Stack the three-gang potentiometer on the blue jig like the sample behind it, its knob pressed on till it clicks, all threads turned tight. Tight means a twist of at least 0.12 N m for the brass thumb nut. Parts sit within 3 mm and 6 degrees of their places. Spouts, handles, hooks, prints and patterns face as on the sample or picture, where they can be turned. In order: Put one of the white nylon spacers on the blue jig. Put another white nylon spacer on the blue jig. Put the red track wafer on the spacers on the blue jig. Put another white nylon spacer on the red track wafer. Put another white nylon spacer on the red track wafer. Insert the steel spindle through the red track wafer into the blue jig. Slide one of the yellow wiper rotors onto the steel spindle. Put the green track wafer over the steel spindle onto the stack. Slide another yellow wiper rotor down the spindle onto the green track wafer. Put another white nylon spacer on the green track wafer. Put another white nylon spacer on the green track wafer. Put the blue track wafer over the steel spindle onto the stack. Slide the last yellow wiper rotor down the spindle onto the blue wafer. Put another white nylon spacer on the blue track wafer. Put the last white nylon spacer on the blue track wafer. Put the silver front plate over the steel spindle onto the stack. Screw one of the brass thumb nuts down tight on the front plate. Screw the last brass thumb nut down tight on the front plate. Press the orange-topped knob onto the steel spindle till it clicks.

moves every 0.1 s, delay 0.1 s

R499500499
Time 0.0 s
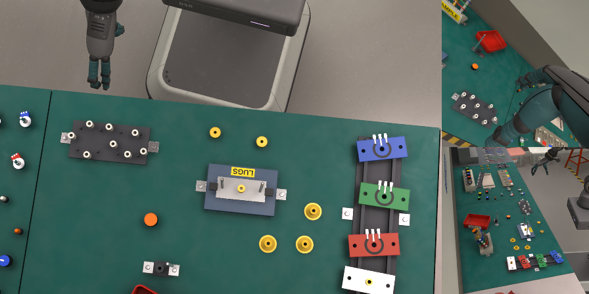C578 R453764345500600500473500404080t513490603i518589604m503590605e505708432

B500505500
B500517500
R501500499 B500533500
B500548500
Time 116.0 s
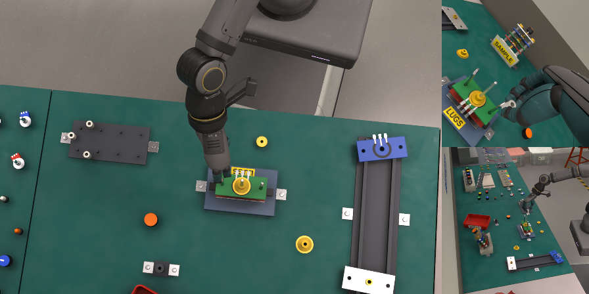C578 R504798305506600494507493400007t513529604i518549605m504548605e528732401

R545492480t501505499i499498500
R529496487500501500500t501506499i499496499
Rt501505499m500498499
R506500497t500504499i500497499
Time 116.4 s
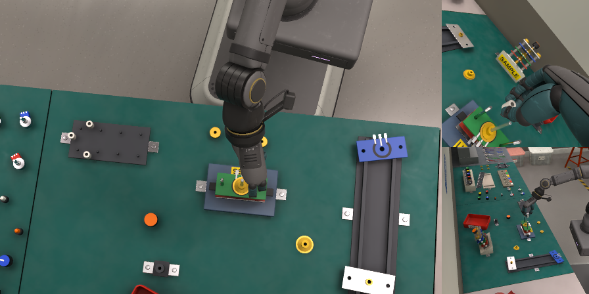C578 R515796300506600494507493400006t513530604i518549606m503548605e529732401

Rt500503499i500498499
Rt500502499
Rm500499500
Rt500502500i500499500
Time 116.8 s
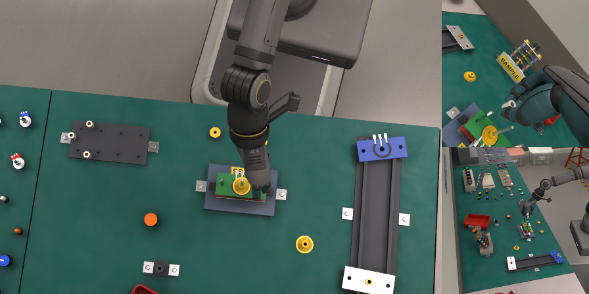C578 R515796299506600494506493400007t513529604i518549605m503548605e529732401

R502505500501500500500t500502500
R504510500502500500500
R505514500
R503515500502500500500
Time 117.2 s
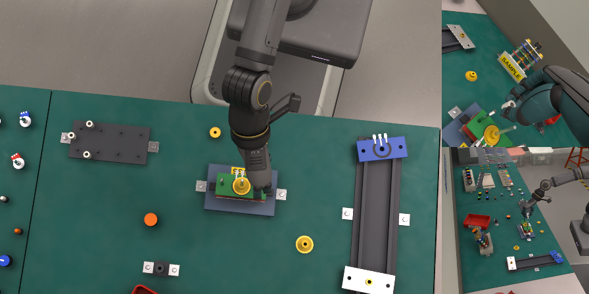C578 R516797299506600494506494400007t513529605i518550606m503548605e529732401

R502513500
R500511499
R500509499
R499508500t500501499
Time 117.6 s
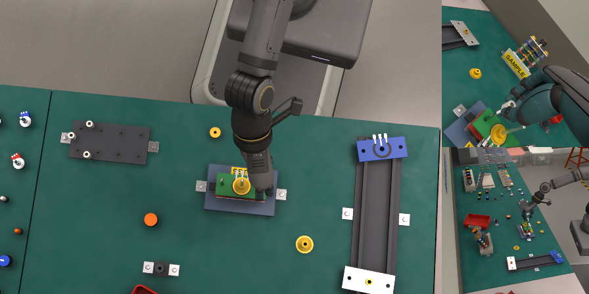C578 R517802299506600496506495400007t513529605i518550606m503548605e530733399

R500508500
R499509500
R499511500
R499515500t500502500
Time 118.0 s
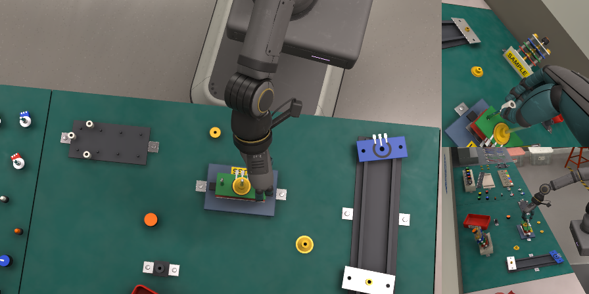C578 R517804299506600496506495400008t513528604i518549606m503548605e530733398

R499520500t500503500
R500524500
R499526499
R500525500
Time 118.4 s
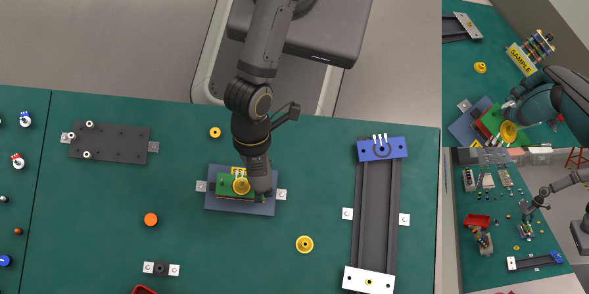C578 R517811299506600496506496400007t513529605i518549606m503548605e531733395

R499521500
R499516500t500502499
R499510500
hold
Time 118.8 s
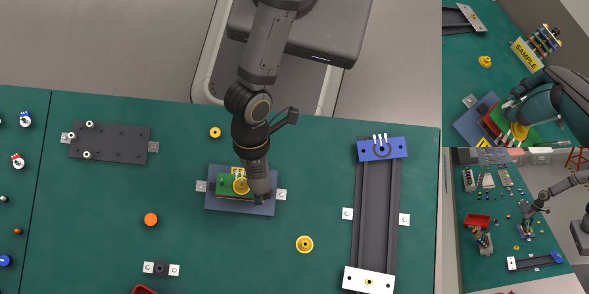C578 R517816299506600496506495400007t513529605i518549606m503548605e531734393

hold
hold
Rt500501500
hold
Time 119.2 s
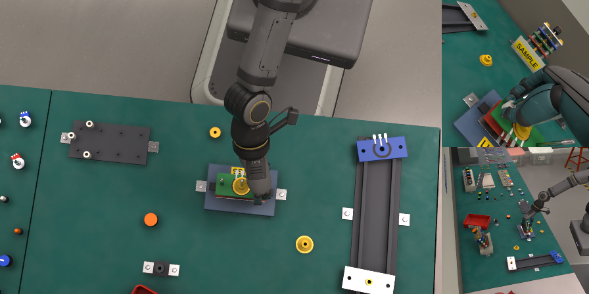C578 R517817299506600496506495400007t513529604i518549606m503548605e531734392

hold
Rt500501500i500499500m500499500
R500499500t500500499i500501500m500501500
Rt500499500i500502500m500502500
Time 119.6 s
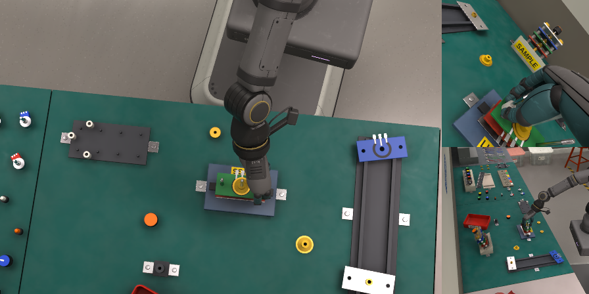C578 R517817299506600496506495400008t513528605i518549606m503548606e531734392

R500497500t500498500i500503500m500503500
R499485500t500497500i500503500m500503500
R498470500t500495500i500506500m500507500
R491453501500501499500t500496500i500504500
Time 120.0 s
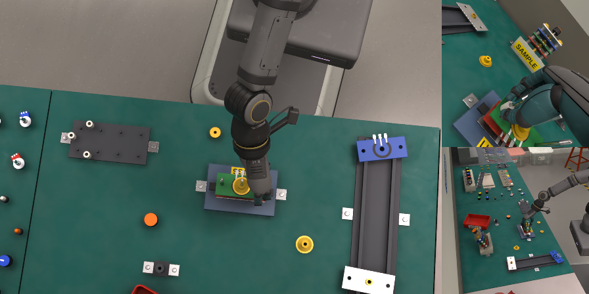C578 R517814299506600496506495400015t513525604i518553606m503552605e531734394

R481445503500502499500t500498500m500504500
R462450507500504500500
R445462512500506500500
R432476515500507500500
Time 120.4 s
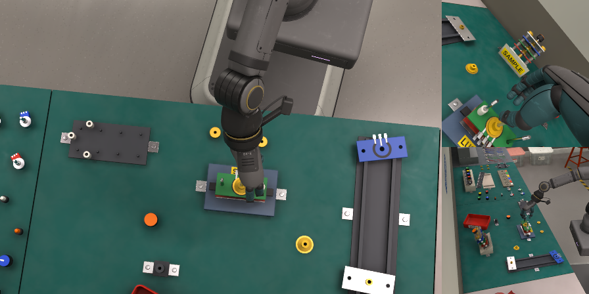C578 R509799301506600495503495400020t513523604i518556606m503556605e529732399

R425486516500507500500
R422494516500507500500
R421499516499508500500e494506474
R420503516499508500500
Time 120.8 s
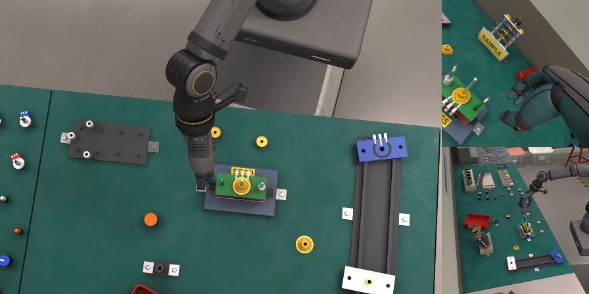C578 R489796305506600495497495400020t513523604i518556606m503556605e528733397

R421506516499508500500
R421510517499507500500
R422514517499507500500
R423519516499507500500
